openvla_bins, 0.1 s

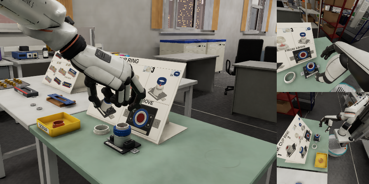R -69 30 648, -1 77 63, 100 2 -1, 76, tips 22 18 176, 34 115 178, 9 116 178, -14 57 94, -31 56 85. Camera 371, 1 -97 -26

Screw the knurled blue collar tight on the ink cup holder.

done
